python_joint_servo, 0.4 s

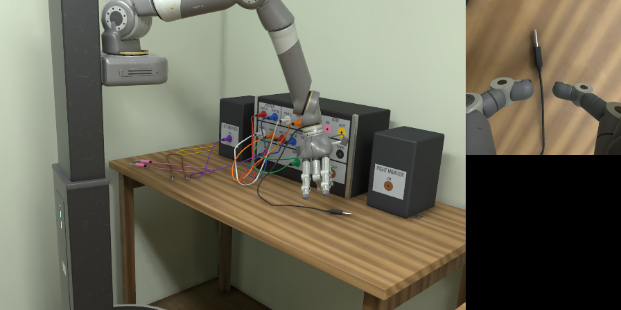R joints 46 70 23 92 98 -36 14, 576 -346 77, 11 -32 -94, -78 -61 11, 23, tips 0 -24 158, 30 125 157, 0 22 160, -30 124 158. Torso joints 988. Camera -419 -1528 599, 47 84 -27, 88 -48 3
arm.servo_j([0.803, 1.225, 0.400, 1.612, 1.717, -0.625, 0.252])
arm.gripper.move(0.023)
arm.move_thumb(0.000, -0.024, 0.158)
arm.move_index(0.030, 0.125, 0.157)
arm.move_middle(0.000, 0.022, 0.160)
arm.move_ring(-0.030, 0.124, 0.158)
torso.move(0.988)

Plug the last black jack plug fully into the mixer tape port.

arm.servo_j([0.770, 1.281, 0.349, 1.591, 1.443, -0.594, 0.481])
arm.gripper.move(0.022)
arm.move_ring(-0.030, 0.125, 0.157)
torso.move(0.987)
